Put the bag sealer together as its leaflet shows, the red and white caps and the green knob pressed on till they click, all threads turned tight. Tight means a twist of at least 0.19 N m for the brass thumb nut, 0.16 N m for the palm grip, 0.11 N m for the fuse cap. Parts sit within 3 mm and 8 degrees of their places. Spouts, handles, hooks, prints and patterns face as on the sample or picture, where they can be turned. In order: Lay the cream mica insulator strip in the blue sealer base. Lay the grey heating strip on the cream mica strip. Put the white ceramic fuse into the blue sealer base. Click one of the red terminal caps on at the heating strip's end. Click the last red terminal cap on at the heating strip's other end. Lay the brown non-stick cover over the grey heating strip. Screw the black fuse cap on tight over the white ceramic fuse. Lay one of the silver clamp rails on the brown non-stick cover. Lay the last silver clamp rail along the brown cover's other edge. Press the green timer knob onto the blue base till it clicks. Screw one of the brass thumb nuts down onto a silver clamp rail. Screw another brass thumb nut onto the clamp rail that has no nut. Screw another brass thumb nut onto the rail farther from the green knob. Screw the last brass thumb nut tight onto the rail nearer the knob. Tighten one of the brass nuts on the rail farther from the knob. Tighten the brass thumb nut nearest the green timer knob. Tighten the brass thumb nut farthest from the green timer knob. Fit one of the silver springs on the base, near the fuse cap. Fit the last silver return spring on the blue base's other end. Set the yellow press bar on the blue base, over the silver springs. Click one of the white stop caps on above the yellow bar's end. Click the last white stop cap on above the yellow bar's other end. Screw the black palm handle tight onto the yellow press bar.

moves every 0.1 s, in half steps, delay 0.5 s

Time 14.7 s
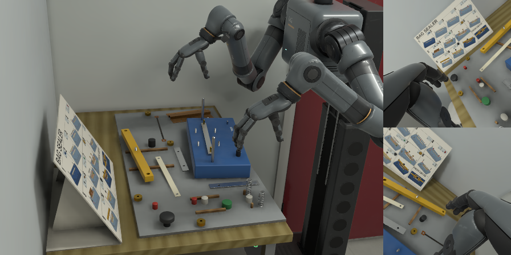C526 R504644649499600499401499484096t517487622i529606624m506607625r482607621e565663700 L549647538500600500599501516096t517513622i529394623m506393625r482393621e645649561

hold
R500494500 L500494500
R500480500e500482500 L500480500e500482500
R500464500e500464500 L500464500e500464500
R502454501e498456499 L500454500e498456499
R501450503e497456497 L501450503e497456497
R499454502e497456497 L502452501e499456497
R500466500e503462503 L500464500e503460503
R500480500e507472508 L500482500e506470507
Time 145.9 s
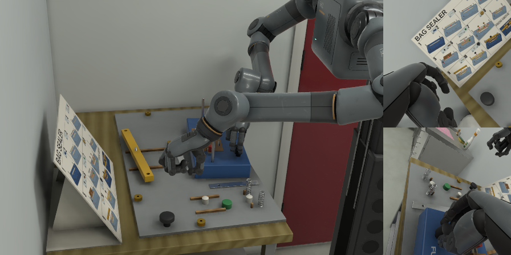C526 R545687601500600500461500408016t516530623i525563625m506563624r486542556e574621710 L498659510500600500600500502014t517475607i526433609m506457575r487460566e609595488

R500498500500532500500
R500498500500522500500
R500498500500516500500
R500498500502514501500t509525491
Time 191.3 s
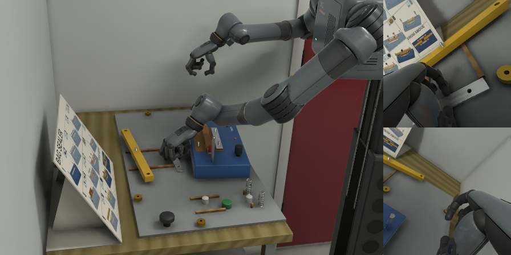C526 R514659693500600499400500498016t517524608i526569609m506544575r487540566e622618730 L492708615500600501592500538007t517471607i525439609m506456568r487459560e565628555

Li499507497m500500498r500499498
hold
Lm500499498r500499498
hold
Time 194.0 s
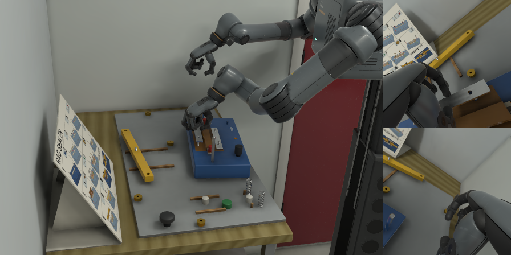C526 R514659693500600499400500498016t517524608i526569609m506544575r487540566e622618730 L511688630502600500596498526008t516471608i525440609m506455564r486457557e564626551

L500506500t502493497
L500508500
L500508500501500498500
L498508499503500488500
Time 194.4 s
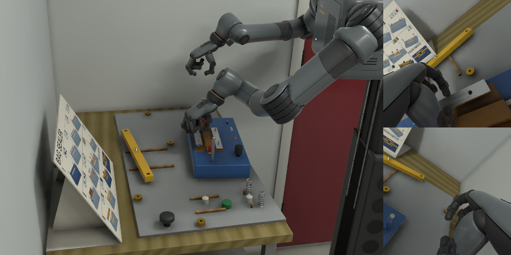C526 R514659693500600499400500498016t517524608i526569609m506544575r487540566e622618730 L511690629503600501597497526008t516471608i525440609m506455564r486457557e564626550

L496506498503500479500
L496506500501500474500
L497504501500500476500
L498502499502500486500
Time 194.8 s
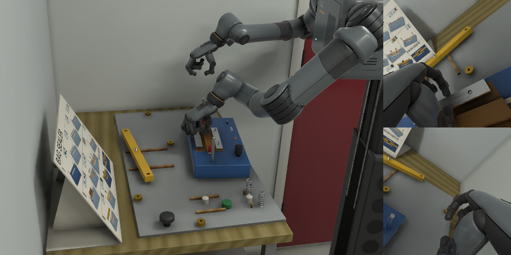C526 R514659693500600499400500498016t517524608i526569609m506544575r487540566e622618730 L511692630503600501597497526008t517471608i525440609m506455564r486457557e565627551

hold
hold
hold
hold
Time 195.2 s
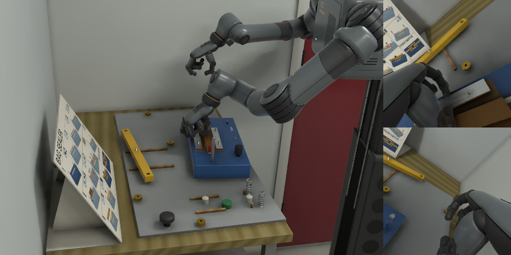C526 R514659693500600499400500498016t517524608i526569609m506544575r487540566e622618730 L510694630516599503595483525008t517471608i525440609m506455564r486457557e564626553

hold
L498500499
hold
hold
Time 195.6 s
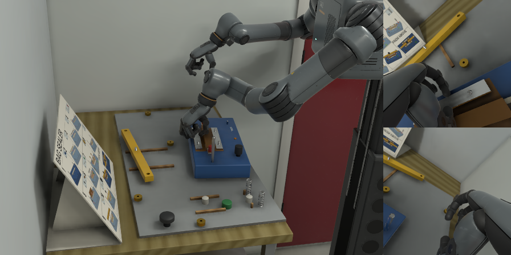C526 R514659693500600499400500498016t517524608i526569609m506544575r487540566e622618730 L511694630523597504594477525008t517471608i525440609m506455564r486457557e564626553

Lt501496498i500503498
Lt500499500i500501500
Lt500501500i500499500
Lt500502500i500498500
Lt500503500i500497500
L500500500i500495500m500501504r500502504
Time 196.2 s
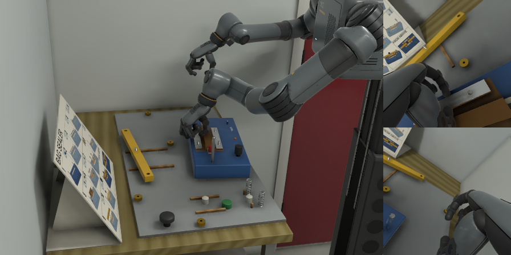C526 R514659693500600499400500498016t517524608i526569609m506544575r487540566e622618730 L510694630523597504594477525008t517472608i525440609m506455564r486457557e564626553

Lt501500500m500502507r500501505
Lm500502508r500501505
Lm500500506r500501505
Lt500499499m500499504r500501504
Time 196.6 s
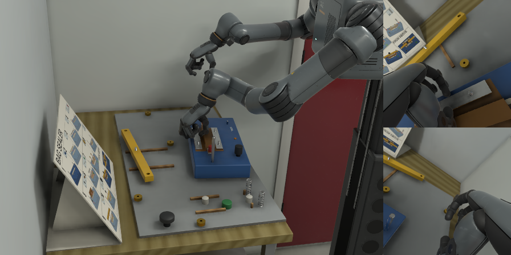C526 R514659693500600499400500498016t517524608i526569609m506544575r487540566e622618730 L510694629523597504594477525010t516473608i525439609m506455564r486457557e564626553

L500494500r500501504
L500484500m500500502
L500476500e489488495
L502470501
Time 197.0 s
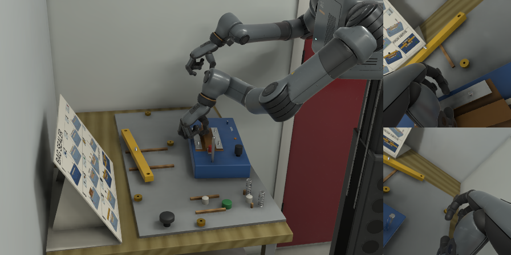C526 R514659693500600499400500498016t517524608i526569609m506544575r487540566e622618730 L510694629523597504594477525012t517474608i526434609m506457571r487458562e564626553

L501474498498500499500
L501486498
hold
hold
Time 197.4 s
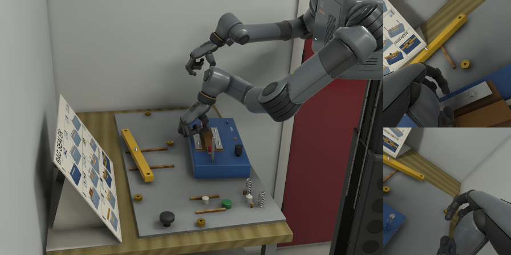C526 R514659693500600499400500498016t517524608i526569609m506544575r487540566e622618730 L510692629523597504594477525011t517473607i526434609m506456574r487460566e563626553

hold
Lt500503504i500496505m500500504
Lt499513512i501483514m500494522
Lt499528516i503469515m500471543
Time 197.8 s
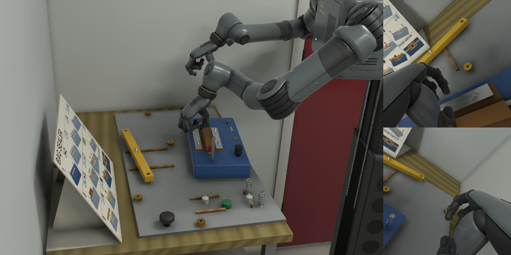C526 R514659693500600499400500498016t517524608i526569609m506544575r487540566e622618730 L510688629523597503594477525011t517473607i526434609m506456575r487460566e562624552

Lt500535510i503469508m500446543
Li502477500m500448527
Lm500462507
Lt500506499m500482500
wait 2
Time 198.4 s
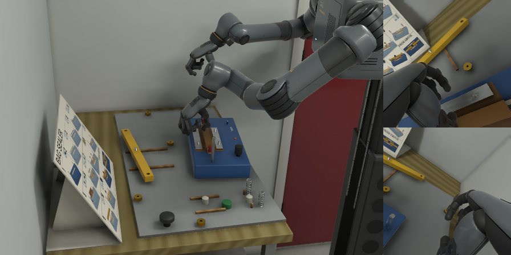C526 R514659693500600499400500498016t517524608i526569609m506544575r487540566e622618730 L510688629523597503594477525049t516492622i527410625m506443608r487460566e562624552

hold
hold
hold
L501486492500504500500t500489502i499509501m500505500
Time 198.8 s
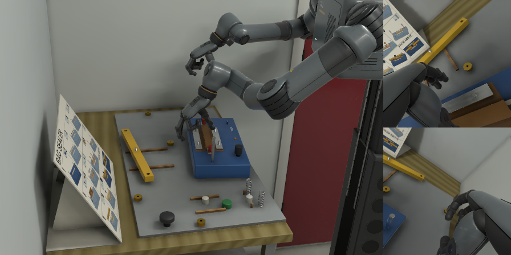C526 R514659693500600499400500498016t517524608i526569609m506544575r487540566e622618730 L510688629523597503594477525096t517512622i529394623m506396624r487460566e562624552

L505472480501510503500t500484502i499515501m500511500
L513460457500520504500t500483501i499515501m500513500
L520454437500528504500t500488500i499513500m500512500
L522452422500534504500t500489500i499513500m500512500
L525454415499536506500t500490500i499512500m500512500e524462390
L527458411501536507500t500491500i499505500m500512500
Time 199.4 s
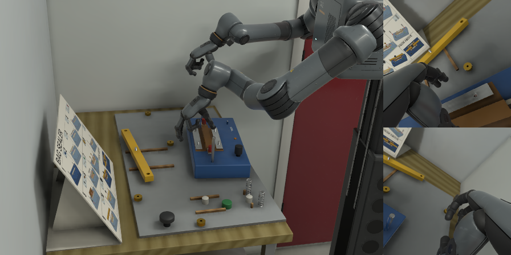C526 R514659693500600499400500498016t517524608i526569609m506544575r487540566e622618730 L510686629523597503594477524096t517511622i529396624m506394624r487460566e562623551

L527464411502538505500t500495500i500505500m500511500
L526470409502538505500t500497500m500505500
L527474407502538505500t500497500m500504500
L528480405502536505500t500501500i500501500m500501500e571422411
